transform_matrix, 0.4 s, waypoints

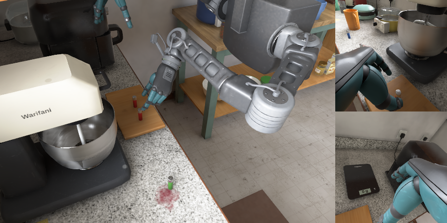R 575 -53 303, 10 13 -99, 72 -69 -2, 96, tips 15 -12 123, 21 106 124, 4 106 125, -13 107 122. L 549 129 104, 54 -22 -81, -36 -93 1, 36, tips 15 -11 124, 15 -82 125, 7 -43 74, -10 -40 66. Camera 756 766 669, -30 -67 -68, -91 41 0
right matrix: 0.682 0.724 0.103 0.575 0.712 -0.690 0.130 -0.053 0.165 -0.015 -0.986 0.303; gripper: 0.096; thumb: 0.015 -0.012 0.123; index: 0.021 0.106 0.124; middle: 0.004 0.106 0.125; ring: -0.013 0.107 0.122
left matrix: 0.763 -0.361 0.536 0.549 -0.286 -0.932 -0.220 0.129 0.580 0.014 -0.815 0.104; gripper: 0.036; thumb: 0.015 -0.011 0.124; index: 0.015 -0.082 0.125; middle: 0.007 -0.043 0.074; ring: -0.010 -0.040 0.066

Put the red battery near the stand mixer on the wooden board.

right matrix: 0.682 0.724 0.103 0.575 0.713 -0.689 0.130 -0.053 0.165 -0.015 -0.986 0.303
left matrix: 0.760 -0.369 0.534 0.523 -0.294 -0.929 -0.224 0.139 0.579 0.014 -0.815 0.180; ring: -0.010 -0.040 0.065
